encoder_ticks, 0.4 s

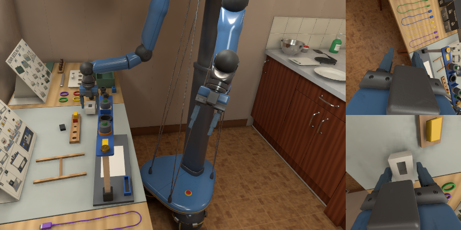R joints 20 9 76 0 -85 -76, 462 -357 44, 0 0 -100, 83 -56 0, 70. L joints 33 18 116 11 -100 4, 541 465 363, 56 14 -81, 47 -87 18, 51. Torso joints 820. Base. Camera 1109 850 813, -64 -57 -52, -70 71 8
2278,2151,2912,2045,1082,1185,70,2426,2251,3372,2178,909,2089,51,820,0,0,2048

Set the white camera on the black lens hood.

2278,2151,2910,2046,1083,1185,30,2426,2251,3372,2178,909,2089,51,820,0,0,2048
